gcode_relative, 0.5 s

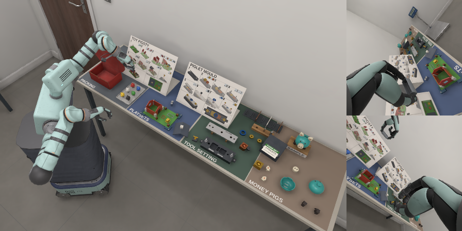R 402 -205 331, 42 5 -91, 77 51 38, 13, tips 12 26 105, 18 52 105, 3 53 105. L 520 154 352, 21 17 -96, -89 45 -11, 22, tips 12 -15 104, 12 -63 105, 5 -38 52. Base. Camera 661 -1036 1420, 7 60 -80, 100 -8 2

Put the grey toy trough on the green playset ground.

T1 G91 G1 X-0.7 Y0.4 Z0.2 A0.0 B0.0 C0.0 S14.2
T2 G91 G1 X-0.6 Y0.6 Z0.2 A0.0 B0.0 C0.0 S6.9
T2 M100 (thumb) 1.4 -0.2 0.8
M100 (base) 70.7 -47.5 5.4
